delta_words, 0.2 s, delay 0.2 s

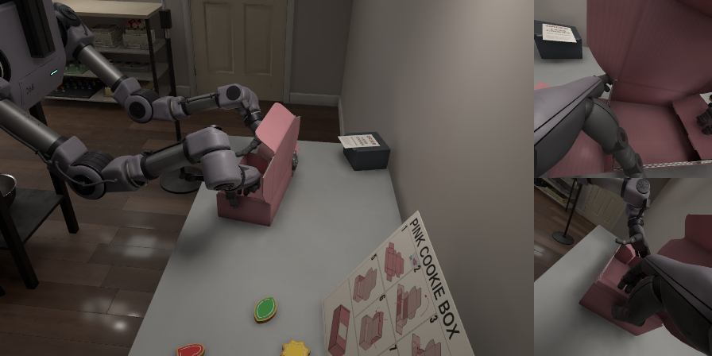R -60 640 857, 6 98 18, 28 -19 94, 32, tips 16 25 124, 23 71 125, 5 72 124, -11 40 63, -27 38 57. L 8 653 1042, -18 65 -74, -98 -17 10, 96, tips 15 38 106, 29 -132 105, 5 -133 105, -19 -133 102, -45 -125 81. Base. Camera 1506, 1 56 83, 100 -2 0

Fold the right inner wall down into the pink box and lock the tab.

R left 5 down 13 near 9 tipnear 8 tipleft 2 close 9t500505499i500495500m500495500r500500500l500501499 L left 4 down 8 near 1 tipright 1t492497502i500502502m500500500r500500500l500499500 B500500500
